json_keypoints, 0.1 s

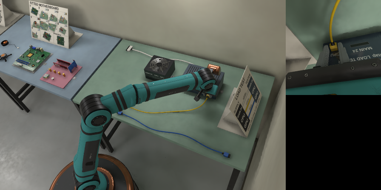R 876 -154 60, 28 13 -95, -43 90 0, 25. Base. Camera 200 -759 1227, 27 57 -78, 80 -58 -15
{"arm": {"points": [842.8, -170.2, 174.6, 886.0, -174.7, 60.4, 866.5, -133.8, 60.4]}, "base": [0.0, 0.0, 0.000]}

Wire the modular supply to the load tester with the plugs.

{"arm": {"points": [817.4, -156.2, 201.7, 864.9, -163.3, 87.6, 833.3, -110.7, 87.6]}, "base": [-0.1, 0.0, 0.000]}
